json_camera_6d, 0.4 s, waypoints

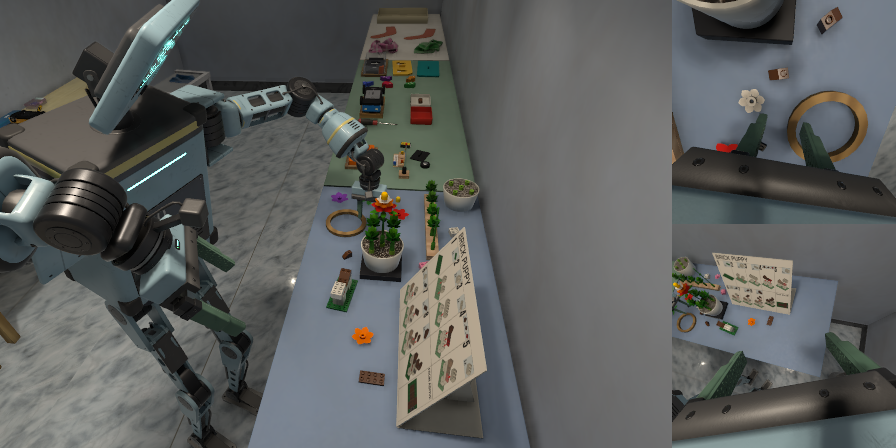R -147 94 576, 58 51 64, 29 60 -75, 110. L 113 -29 1463, 1 82 58, -95 -17 26, 47. Base. Camera 1753, -3 -78 -63
{"right": {"position": [-0.147, 0.094, 0.576], "rotation": [0.761, -0.619, -0.194, 0.294, 0.596, -0.747], "gripper": 0.110}, "left": {"position": [0.113, -0.029, 1.463], "rotation": [-0.310, 0.552, -0.774, -0.951, -0.169, 0.261], "gripper": 0.047}, "base": [0.000, 0.000, 0.000]}

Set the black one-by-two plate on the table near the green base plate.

{"right": {"position": [-0.147, 0.094, 0.576], "rotation": [0.761, -0.619, -0.194, 0.294, 0.596, -0.747], "gripper": 0.110}, "left": {"position": [0.162, -0.048, 1.525], "rotation": [-0.572, 0.533, -0.623, -0.819, -0.338, 0.463], "gripper": 0.047}, "base": [0.000, 0.000, 0.000]}
